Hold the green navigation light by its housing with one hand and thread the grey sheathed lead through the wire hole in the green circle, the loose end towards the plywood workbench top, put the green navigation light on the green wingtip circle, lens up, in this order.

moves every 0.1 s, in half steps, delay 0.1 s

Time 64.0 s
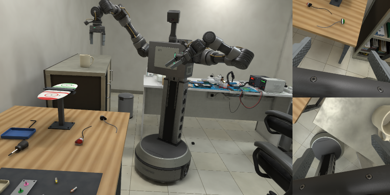C517 R413525628500600500417500555110e444462683 L538546555421559484484505599110e648526553

hold
B501500503
B504500512
B509500524
B514500536
R502500493 L503502495 B518501547
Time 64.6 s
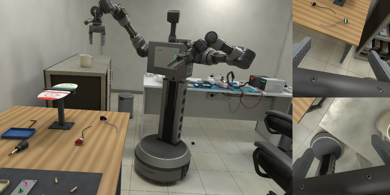C517 R415525616500600500414500550110e443462673 L544546552422559479478505597110e654526555

R502500493 B522501557
L504500499 B525501564
R502500498 B527502570
L502500500 B529502577
R502500498 B530502579
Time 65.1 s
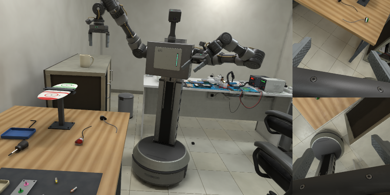C517 R431525570500600500404500528110e445462632 L572546539430559461455505589110e678526570

B531502579
B530502579
B530502577
B527502571
B525502564
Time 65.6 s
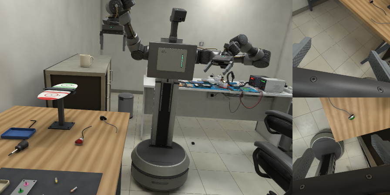C517 R464525523500600500400500500110e459462586 L608546533443559443432505573110e700526593

B522502556
B518501547
R497500503 L497498501 B514501536
B510501524
R496498505 L496498500 B505501513
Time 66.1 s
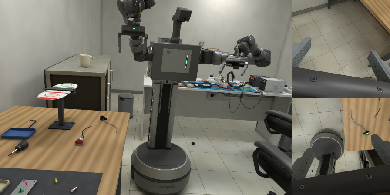C517 R487525502500600500401500484110e472462563 L628546534453559434421505561110e709526608

R494498504 B504501503
B511500497
B522500493
B533500490
L501506489 B543500487
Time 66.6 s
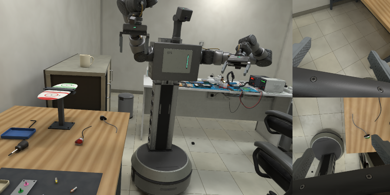C517 R487524492500600500401500485110e473462555 L628546523453559435421505562110e710526598

B552500484
B558499482
B564499480
B566499481
B568499482
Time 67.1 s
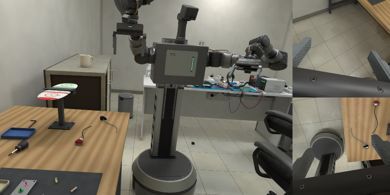C517 R482525467500600500400500490110e471462530 L624546490449559438425505566110e711526558

B568499481
B565499482
B560499483
B553499485
B546499487
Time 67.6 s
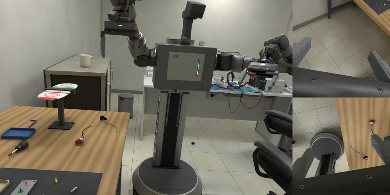C517 R475525439500600500400500497110e469462502 L619546453445559441429505571110e710526515

B536499491
B526499494
B515500497
B505500499
B500500496
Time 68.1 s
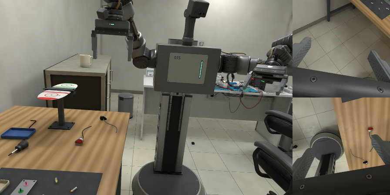C517 R472525429500600500400500499110e467462493 L616546439444559443431505572110e708526500

B499500488
B499500479
B500500471
R496502499 B500500464
L496500499 B500500457
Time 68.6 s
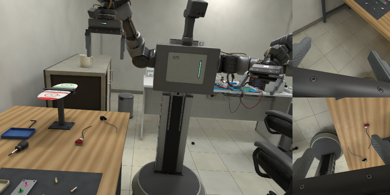C517 R461525438500600500400500507110e461462501 L605546436439559447437505578110e702526488

R497500504 B500500450
B500500444
B500500438
R498500502 B500500433
B500500429
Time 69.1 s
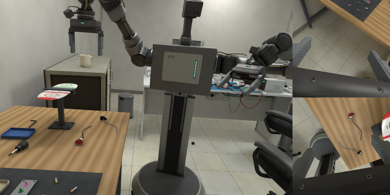C517 R433525466500600500405500531110e450462524 L573546429428559463458505590110e683526460

L498498502 B500500424
B500500421
B500500419
B500500417
B500500415
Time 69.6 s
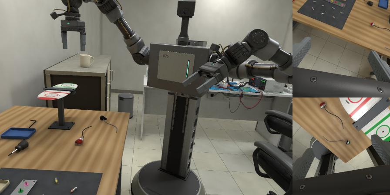C517 R412525503500600500416500555110e442462559 L536546431421559483483505598110e647526429

B500500413
B500500414
B500500414
B500500418
B501500419
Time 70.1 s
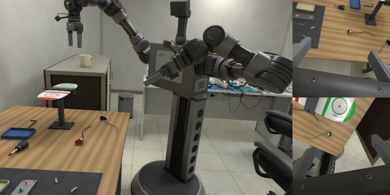C517 R399525558500600500440500580110e446462596 L493546448420559511517505598110e600526410

B501500420
B500500425
B500500429
B500500434
B500500439
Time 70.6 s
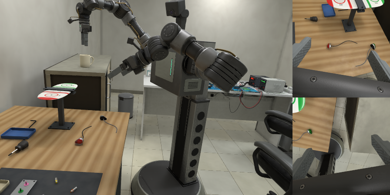C517 R403525601500600500463500593110e459462626 L464546470426559532543505590110e556526405

L501500498 B500500445
L502500497 B500500450
R499500497 B500500458
B500500465
B500500472
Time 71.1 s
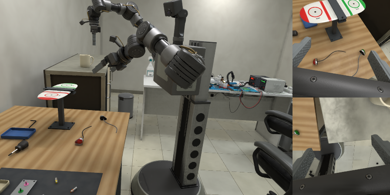C517 R410525624500600500478500597110e471462643 L451546486432559542556505583110e529526408

L501500498 B500500480
B500500487
R499498497 L502500496
hold
hold
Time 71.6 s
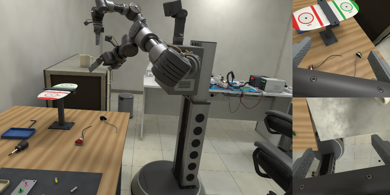C517 R413525630500600500482500598110e474462646 L448546490433559545559505580110e523526410

hold
hold
hold
E495509
E482532
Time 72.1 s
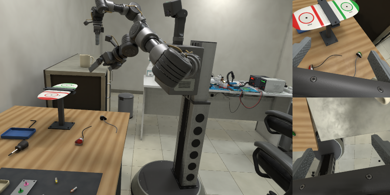C517 R413525630500600500482500598110e474462646 L448546490433559545559505580110e523526410

E464562
E451584
E450587
E462566
hold
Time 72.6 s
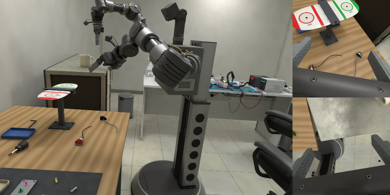C517 R413525630500600500482500598110e474462646 L448546490433559545559505580110e523526410

hold
hold
hold
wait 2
R500500498500498500474
R504508491500490500500
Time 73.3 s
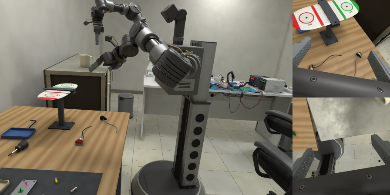C517 R413525630500600500481500598110e474462646 L448546490433559545559505580110e523526410

R509516477500478498500e506496501
R514530460500462498500e504498501
R519540445501446496500e500500498
R524550433501436496500
R524554429501430496500
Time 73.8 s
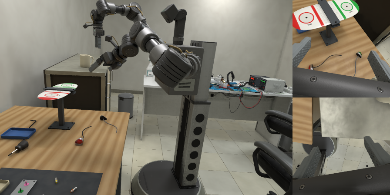C517 R417534618502600502444500583084e474462646 L448546490433559545559505580110e523526410

R524554429499428496500
R524552431497428495500
R524552431497428495500
R524552433495428495500e472522486
R521552435495428495500e466530489
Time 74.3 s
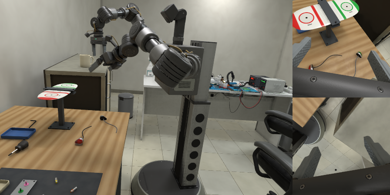C517 R423546603505600502409503541084e469465642 L448546490433559545559505580110e523526410

R521552439495428497500e464534487
R518552440493428496500e469526480
R521550439493428496500
R520548441490428498500
R520550443490430498500
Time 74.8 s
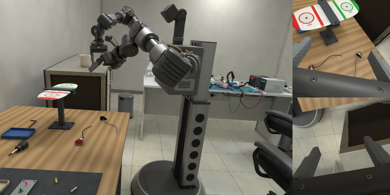C517 R428558588507600501402507481084e462471637 L448546490433559545559505580110e523526410

R517550444490430498500
R515548446490430498500
R515548446488428500500
R515546448485430501500e486518471
R516546450485430501500e480526476
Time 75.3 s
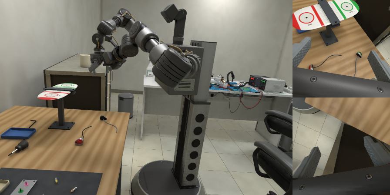C517 R432570575509600497431504428084e457477629 L448546490433559545559505580110e523526410

R513546454485430501500e475534481
R513546456485430501500e475536483
R511546455483430503500e480530480
R513544456483430505500
R513544458481430504500
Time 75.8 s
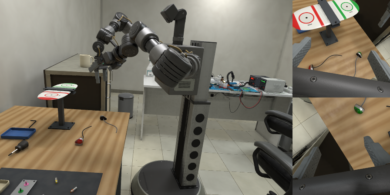C517 R435582564512599490484492402084e452484623 L448546490433559545559505580110e523526410

R510544459480432506500
R508544463480432506500e479540492
R507544465480432508500e479542494
R509542465478432510500e481538494
R507542467475432511500e485534493
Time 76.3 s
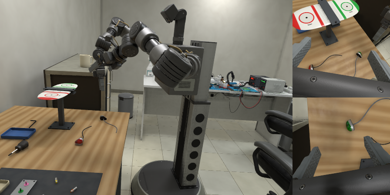C517 R437592554515597481541477412084e448493620 L448546490433559545559505580110e523526410

R509542467475432511500e482544500
R506540471475434513500e481548504
R504540472474434515500
R503540476474436517500e483546505
R503540476472436517500e483548513
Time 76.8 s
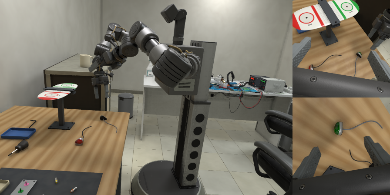C517 R439603546518593469586470460084e443503620 L448546490433559545559505580110e523526410

R502538478470438518500e485546513
R500538482469438520500e487548516
R499536484469438524500e486556518
R499536484469440524500
R498534487471444525500e490552520
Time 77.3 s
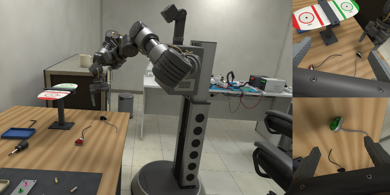C517 R439613542522587456597484515084e440515623 L448546490433559545559505580110e523526410

R498532491471448525500e492552521
R497526493476460520500e494542517
R499518496483472515500e497524514
hold
R500502498497494504500
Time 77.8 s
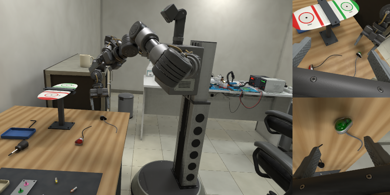C517 R439617540523583449591500541084e439523627 L448546490433559545559505580110e523526410

hold
R500500500500500500500
hold
hold
R505508503500500500482
R509518506
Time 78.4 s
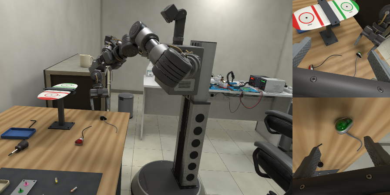C517 R439618540523583449591500541084e439524627 L448546490433559545559505580110e523526410

R513532509
R514542509500502498484
R513548505e497544504
R509546498500500500496
R506538493
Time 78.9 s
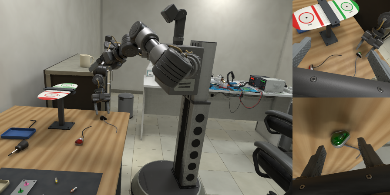C517 R442627542523583449591499541058e438532627 L448546490433559545559505580110e523526410

R504530493
R503520495
R500512498
R500506500
hold
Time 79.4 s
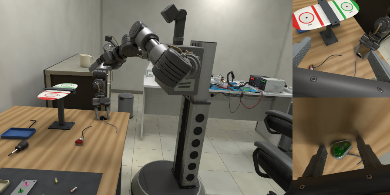C517 R442632540523583449591500541058e438536625 L448546490433559545559505580110e523526410

hold
R500500500500500500460
R500500500500500500460
R500500500500500500460
R500500500500500500460
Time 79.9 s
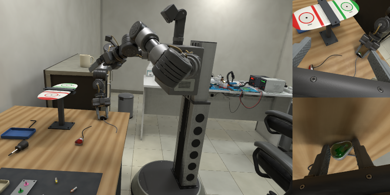C517 R442632540523583449591500541042e438536625 L448546490433559545559505580110e523526410

R500500500500500500490
R500500500500500500490
R500500500500500500490
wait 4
R500488500
R500474500
R500450500500504498500
R502432500501508494500
R502414500502516490500
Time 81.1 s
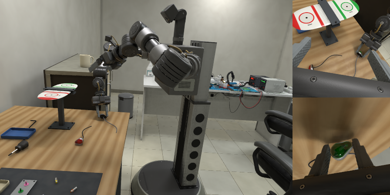C517 R442626540523583449592499540042e438530627 L448546490433559545559505580110e523526410

R504408501503524486500
R502404500502530482500
R504404501502534478500e510446533
R504404501504536478500
R504404499504536478500 L500500500500500500460
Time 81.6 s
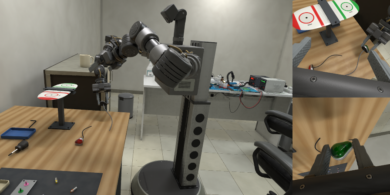C517 R443603541522581445597485517042e440517635 L448546490433559545559505580110e523526410

R504406499502534478500 L500504500503498496460
R502408498502534478500 L500510502508494491460
R502408500503534476500 L497518504515490487460
R504410499503534476500 L497526505522486482464
R502412498502534478500e516456520 L495530503525484477500
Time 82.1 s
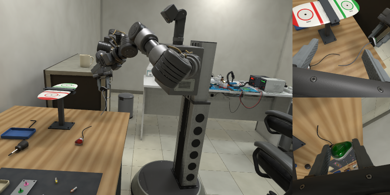C517 R444581541520579442594467488042e443507642 L448548491435560546556496583071e523528410

R503414496502534478500e517456516 L493530505528482475500
R502416498503534476500e517460516 L491528506526482475500
R504418499503534476500 L488526510526480475500
R502420498501534476500 L484520511526480473500
R502426498501534476500 L482518511526480475500
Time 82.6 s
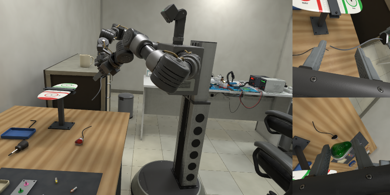C517 R444558540517576438576449459042e447498646 L445556492441563551536463586056e520531410

R500428498501534476500 L479516512524480474500
R502430498501534476500 L479516514524480472500
R502432498501534476500 L477512514524480472500
R500438498501532476500 L474510515524480472500
R496442497501532476500e514476503 L472508517522480474500
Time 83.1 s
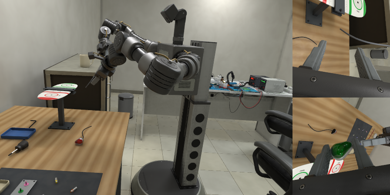C517 R445543540514574434552438441042e450492648 L440559495446564555513442581056e514533413

R495444497501534476500 L470508518522480472500
R491450496499534475500 L470506518522480472500
R486452497499532475500 L468502518522478472500
R480458498499532475500 L467500520520478473500
R476460497499532475500 L465500520520478473500
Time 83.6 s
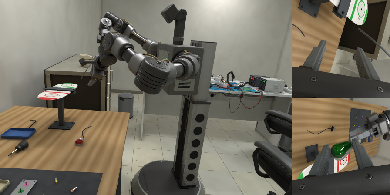C517 R442530539511571431520430431042e453489649 L432560499452565558484428568056e505535418

R474468497499532475500 L465500521520478471500
R470472496497532473500 L463500521520478471500
R466478495497532473500 L463498521518478471500
R462482496497532475500 L463498521518476471500
R460486496497532475500 L463496523518476471500
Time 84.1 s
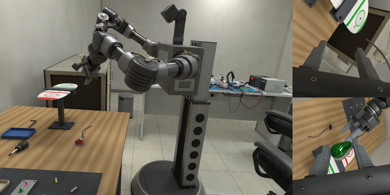C517 R435523538507569428485429431042e452489648 L423560504457567561455426550056e496534425

R458490498497532475500 L463496523518476471500
R456494497497532473500 L463496523516476471500
R456496497495532473500 L463498523516476473500
R456496497495532473500 L463498523516476473500
R454498497495532473500 L465498523516476471500e469488532
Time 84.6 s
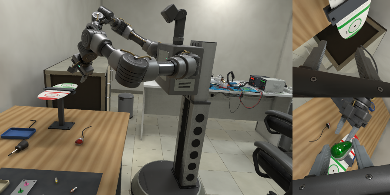C517 R425521537502566425451435442042e450492645 L414560510461568562430434527056e487534433

R456498497495530474500e494506489 L465496523516476471500
R456498497495530474500 L467498524516474473500
R456496497493530472500 L467500524514474472500
R458500498493530472500 L469502522514474470500
R460500498493530472500 L469502522514474470500
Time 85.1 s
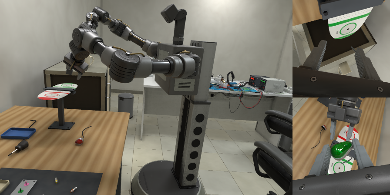C517 R413520536498562422425448460042e448495643 L405560515464568564413452502056e479531442

R461502500493530472500 L473504521514474472500
R465506499491530472500 L475506522514474472500
R470510498491530472500 L478508520514474472500
R472516498491530472500 L478512520514474470500
R475516501491528472500 L480514520512474472500e485492525
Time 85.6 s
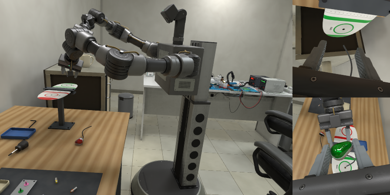C517 R404522535492559419406469487042e445500641 L398561521467569565406478475056e474531451

R482516500491526474500 L484516519512474472500e487494522
R487514502491524476500 L489514516511476476500
R492510500492520480500 L493512513508480481500
R494506501495514487500 L494508507505486487500
R498502500497508493500
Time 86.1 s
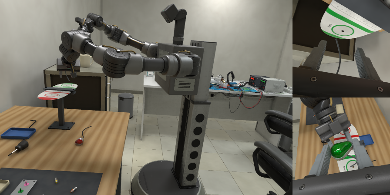C517 R401525536488555418401486506042e444506642 L395565524468570565409498458056e471531456

R500500500
L500498500
hold
hold
L496500509500500500478
L492500521
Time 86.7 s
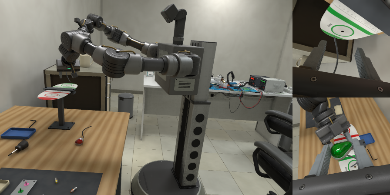C517 R400526536487555418401488508042e444506643 L395565524469570564410500456056e471531456

L483500535502500500500
L478502547502500500481
L476502550
L478500549
L482498537
